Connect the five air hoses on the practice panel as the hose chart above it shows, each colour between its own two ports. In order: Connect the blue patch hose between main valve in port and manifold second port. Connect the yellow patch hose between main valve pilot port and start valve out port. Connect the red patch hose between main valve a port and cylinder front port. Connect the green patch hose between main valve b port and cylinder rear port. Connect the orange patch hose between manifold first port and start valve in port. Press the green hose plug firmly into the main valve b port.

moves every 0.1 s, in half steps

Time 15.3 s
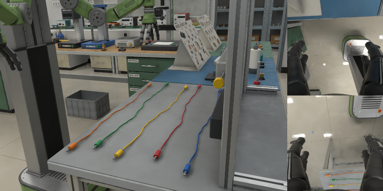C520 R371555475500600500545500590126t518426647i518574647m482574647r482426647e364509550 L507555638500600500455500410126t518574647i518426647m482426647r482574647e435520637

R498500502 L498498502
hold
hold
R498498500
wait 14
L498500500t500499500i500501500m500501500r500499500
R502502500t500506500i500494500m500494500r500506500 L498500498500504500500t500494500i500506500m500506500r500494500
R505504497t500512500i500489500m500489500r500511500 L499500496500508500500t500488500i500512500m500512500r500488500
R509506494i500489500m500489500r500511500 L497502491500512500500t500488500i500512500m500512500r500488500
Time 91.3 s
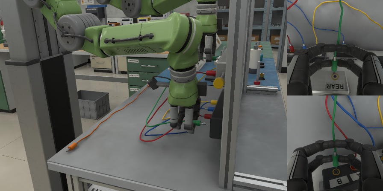C520 R526580408510596524537474589000t518495628i518505628m482511627r482489629e455520437 L548550462500600500538500593000t519505628i518496628m482488627r482511629e494504515

hold
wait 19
R502498502500502502500 L502498502
R506498501 L504498503500498500500
R508498501500504502500 L506500501
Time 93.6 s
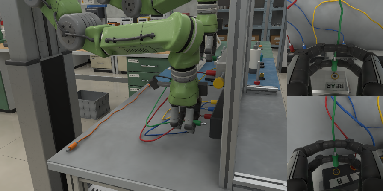C520 R526580408509597524537474589000t518495628i518505628m482511627r482489629e456519437 L548551462500600500538500593000t519505628i518496628m482488627r482511629e495504515

R508500501 L508498501500496500500
R508500501500502502500 L508498499
R508498499 L508498499
R509496497 L508498499
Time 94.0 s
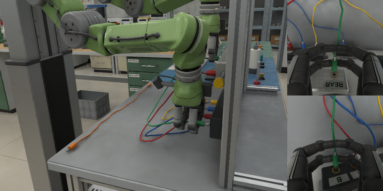C520 R528581408508597524539475588000t518495628i518505628m482511627r482489629e458518436 L550551461499600501536500593000t519505628i518496628m482488627r482511629e496503514

R509498497 L510496500
R513496498 L511498498
R513498498 L513498498
R517496495 L519498497
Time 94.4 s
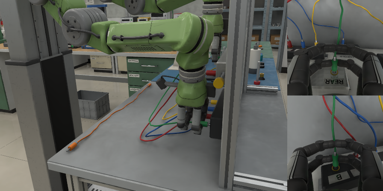C520 R530581407508597524539475588000t518495628i518505628m482511627r482489629e461516435 L552551460499600501536500593000t519505628i518496628m482488627r482511629e498502513

R522494492 L525496496
R524496490 L525498496
R522496492r500527480 L525498498r500473481
R524494490 L527498499
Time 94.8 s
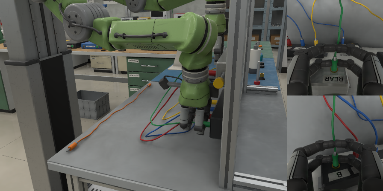C520 R532581406508597525540474588000t518495628i518505629m482512627r482489629e463513433 L554551460499600501536500593000t519505628i518496628m482488627r482511629e500500512

R524494490 L525498498m500526483
R518494493 L520496500r500474480
R515492495 L518494499
R509494497 L510496500
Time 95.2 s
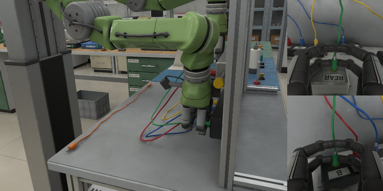C520 R532580406509597524539474588000t518495628i518504628m482512628r482489629e464513433 L555550460499600500536500593000t519505629i518496628m482488628r482510629e501499511

R500498502 L500498502
R495498503 L495498503
R495500505 L493500503
R495500505
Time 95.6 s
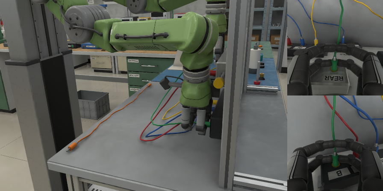C520 R532581406509597524539475588000t518495628i518504628m482512627r482489629e462515434 L554551460500600500536500593000t519505629i518496628m482488628r482510629e499501512

hold
hold
Lr500473480
hold
